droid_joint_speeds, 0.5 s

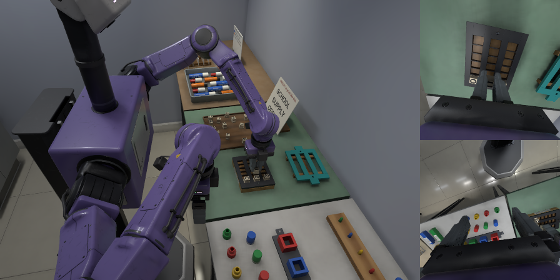R joints 146 67 63 142 86 111 -146, 298 -199 236, 0 0 -100, 0 100 0, 94. L joints 120 13 46 92 -37 -68 -7, 506 55 73, 0 0 -100, 99 13 0, 17. Torso joints 754. Base. Camera 307 -588 819, 3 73 -69, 100 -3 1

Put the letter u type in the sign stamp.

[0.00, 0.00, 0.00, 0.00, 0.00, 0.00, 0.00, 0.00, -0.04, -0.01, -0.02, -0.01, -0.04, 0.05, -0.01, 0.88, 0.000, 0.000, 0.000, 0.000]
